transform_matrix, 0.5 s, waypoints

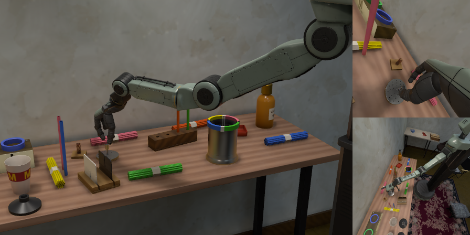R 823 278 85, -4 -12 -99, 98 16 -6, 12, tips 38 37 149, 27 88 150, 7 48 78, -22 173 117. Camera -665 1116 814, 73 -58 -36, -62 -79 0
matrix: -0.169 0.985 -0.040 0.823 0.979 0.163 -0.119 0.278 -0.111 -0.059 -0.992 0.085; gripper: 0.012; thumb: 0.038 0.037 0.149; index: 0.027 0.088 0.150; middle: 0.007 0.048 0.078; ring: -0.022 0.173 0.117

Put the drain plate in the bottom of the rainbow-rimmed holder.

matrix: -0.169 0.985 -0.037 0.823 0.979 0.163 -0.118 0.279 -0.111 -0.056 -0.992 0.060; gripper: 0.011; middle: 0.007 0.048 0.077
